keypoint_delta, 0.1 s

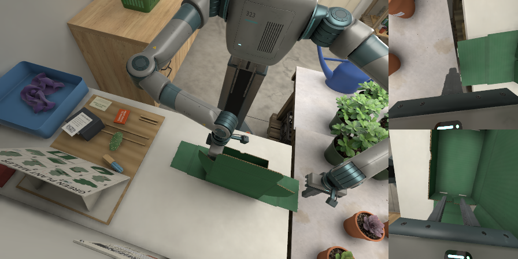R 126 785 346, -1 100 -1, -34 -1 -94, 44. L 540 858 213, 0 100 0, -95 0 33, 0. Base. Camera 875, 5 85 53, 100 -5 0

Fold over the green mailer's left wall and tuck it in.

R499508500504499506500500497 L500500500 B500500500
